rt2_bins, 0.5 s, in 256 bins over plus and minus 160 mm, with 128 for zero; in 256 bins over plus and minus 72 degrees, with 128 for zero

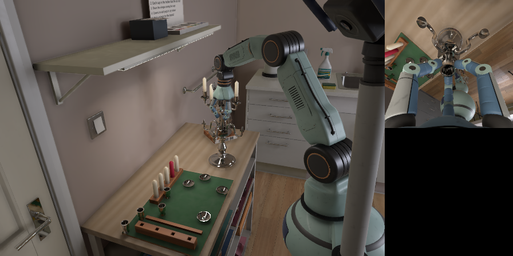R 436 -345 256, 4 0 -100, -95 -31 -3, 29, tips 0 -24 147, 18 11 145, -20 10 146. Base. Camera 82 816 775, 37 -82 -43, -92 -39 -4

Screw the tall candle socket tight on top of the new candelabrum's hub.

0 129 128 128 126 130 234 204 128 128 128 129 127 128 128 128 128 128 128 128
